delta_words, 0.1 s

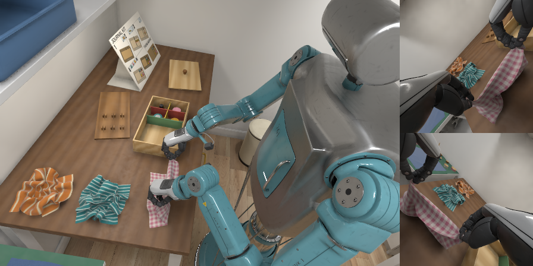R 3 718 595, -1 100 0, -100 -1 -2, 0, tips 16 45 122, 22 55 125, 5 53 123. L -16 720 409, 0 100 0, 96 0 -27, 0, tips 12 -45 122, 23 -53 125, 4 -51 123. Base. Camera 853, 10 70 71, 99 -14 0

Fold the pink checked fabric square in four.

R right 11 down 12 tipaway 0t502517492i498486493m500496498 L right 10 down 11 near 2 tipaway 0t505482492i497516493m500504498
